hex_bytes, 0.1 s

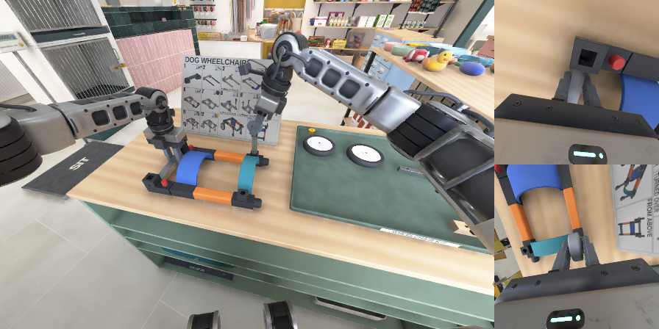R 23 267 437, -33 94 8, 22 0 98, 23. L -251 392 443, 0 100 1, 98 0 -21, 23. Base. Head -7 43. Camera 408, 0 69 73, 100 0 0

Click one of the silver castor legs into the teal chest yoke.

8028038027FC7F7801944800800800800800800FFF800800800800800
